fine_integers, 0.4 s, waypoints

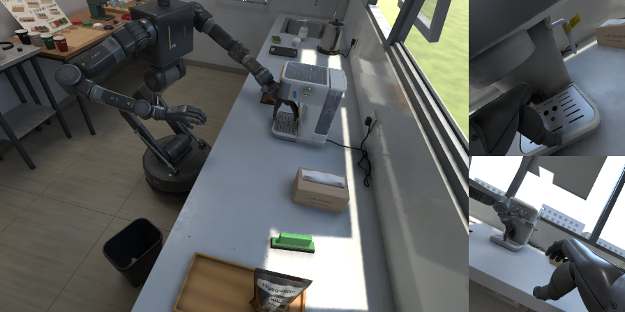R 422 -332 918, 59 43 -68, 68 18 71, 70, tips 15 4 125, 21 90 125, 4 89 125, -12 89 121, -27 90 109. L 711 -3 863, 24 -14 -96, -95 -24 -20, 82, tips 15 3 124, 21 -94 125, 4 -94 125, -13 -95 121, -27 -96 107. Base. Camera 962 -1074 1583, -31 66 -68, 87 48 7
42155,-33202,91773,15040,21897,10867,7016,1490,416,12453,2099,8954,12508,372,8908,12521,-1225,8934,12134,-2725,8952,10907,71061,-261,86295,-24089,19100,-4241,8168,1477,254,12428,2072,-9423,12528,384,-9405,12528,-1268,-9480,12139,-2743,-9580,10666,0,0,0

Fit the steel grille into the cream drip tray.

42194,-33206,91748,15032,21893,10865,7030,1485,393,12445,2093,8978,12495,391,8867,12520,-1225,8995,12138,-2762,9165,10901,68560,-507,87234,-24082,19086,-4251,7742,1496,-98,12463,2068,-9441,12525,379,-9346,12531,-1273,-9459,12141,-2751,-9614,10656,2,0,-1
